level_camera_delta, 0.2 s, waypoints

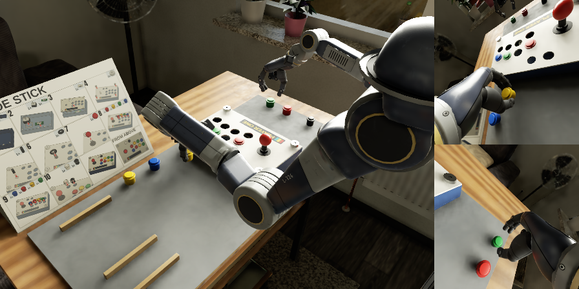R 204 639 1122, 0 100 0, -80 0 60, 45, tips 15 17 124, 24 77 126, 6 77 125, -10 40 66, -21 39 59. L -71 648 779, 0 100 0, -28 0 -96, 23, tips 16 -29 124, 24 -66 125, 6 -67 125, -10 -41 57, -22 -41 51. Base. Camera 715, 1 62 78, 100 -2 0

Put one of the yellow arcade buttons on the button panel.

R500500500500500500501t500500500i500500500m500499500r500500500l500500500 L504493503500499500485t500491498i499503499m500506498r500498499l501501501 B500500500
